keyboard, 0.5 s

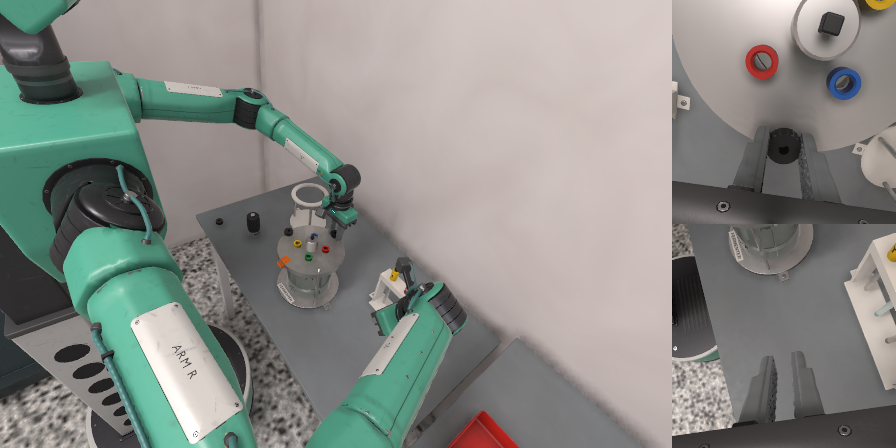R 173 621 387, -24 86 44, 88 0 48, 13. L 80 702 725, 0 100 1, -66 -1 75, 25. Base. Camera 895, 8 67 74, 99 -12 0

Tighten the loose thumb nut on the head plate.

L> a1 w1 k1 e50 x9
